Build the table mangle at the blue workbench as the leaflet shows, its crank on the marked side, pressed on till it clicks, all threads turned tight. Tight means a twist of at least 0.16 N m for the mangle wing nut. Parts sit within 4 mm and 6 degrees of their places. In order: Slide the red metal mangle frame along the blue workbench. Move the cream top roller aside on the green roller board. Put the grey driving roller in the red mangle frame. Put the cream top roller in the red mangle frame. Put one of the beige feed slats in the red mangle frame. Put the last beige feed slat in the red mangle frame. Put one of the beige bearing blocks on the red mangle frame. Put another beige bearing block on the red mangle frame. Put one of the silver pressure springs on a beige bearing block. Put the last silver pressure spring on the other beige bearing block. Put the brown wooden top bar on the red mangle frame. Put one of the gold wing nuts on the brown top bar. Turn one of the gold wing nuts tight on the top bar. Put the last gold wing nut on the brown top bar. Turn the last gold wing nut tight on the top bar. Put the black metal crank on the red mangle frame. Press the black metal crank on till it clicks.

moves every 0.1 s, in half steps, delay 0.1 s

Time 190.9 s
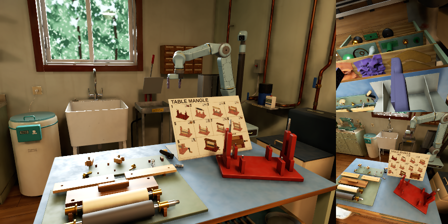C513 R517547626499600500594501535072e595481648

hold
R500496500
R500484500e500484500
R500466500e500466500
R500454500e500456500
R500448500e502456501
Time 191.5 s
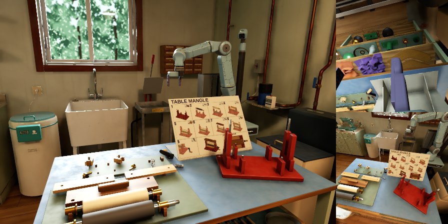C513 R518542626499600500594501535072e595478648

R500452500e500458500
R500456500e500458500
R500460500e500458500
R500460500e500458500
R500460500e500458500
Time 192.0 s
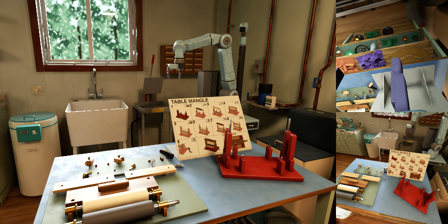C513 R518529626499600500594501535072e595466648

R500464500e498458499
R500478500e498466499
hold
hold
hold
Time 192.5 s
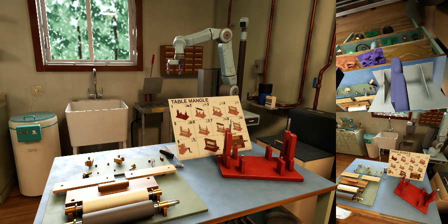C513 R517523626499600500594501535072e595457648

hold
hold
R517498480500496500490
R537500458500492500500
R555500436500488500500
R566500423500484500500
